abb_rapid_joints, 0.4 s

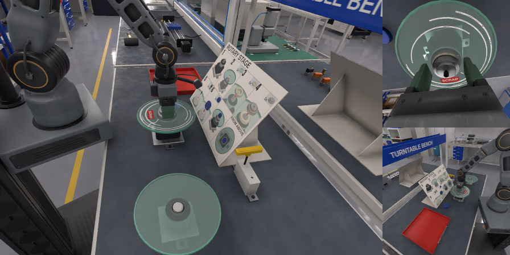R joints 31 13 129 0 37 -7, 351 -177 123, 0 -1 -100, -40 -92 0, 69. Torso joints 557. Base. Camera 51 -678 511, 50 60 -63, 80 -60 6
MoveAbsJ [31.1,13.3,129.5,-0.3,36.9,-7.0], vmax, fine, tool0;
g_MoveTo 69.2;
Set_torso [557.1];
Set_base [0.0,0.0,0.0];

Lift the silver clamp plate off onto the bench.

g_MoveTo 29.8;
